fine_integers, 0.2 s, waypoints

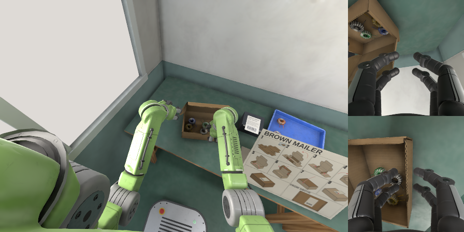R 547 -84 859, 23 3 -97, -96 -14 -24, 29, tips 18 -23 147, 18 22 147, -18 22 147, -18 -23 147. L 555 151 1000, 71 -9 -70, 27 95 15, 26, tips 18 21 147, 18 -21 146, -18 -21 147, -18 21 146. Base. Camera 104 20 1578, 57 16 -81, 26 -96 0
54669,-8422,85892,-22325,19346,-2364,2892,1841,-2255,14670,1842,2237,14654,-1842,2224,14677,-1842,-2255,14671,55493,15117,100036,3916,23179,414,2644,1809,2133,14678,1842,-2111,14635,-1842,-2117,14663,-1842,2106,14644,0,0,0

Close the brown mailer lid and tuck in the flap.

54642,-8451,84413,-22313,19329,-2383,2279,1841,-1855,14670,1842,1837,14654,-1842,1824,14677,-1842,-1854,14671,57074,17145,100339,6004,22596,375,2689,1811,2152,14683,1842,-2141,14643,-1842,-2169,14644,-1842,2136,14652,-12,1,2
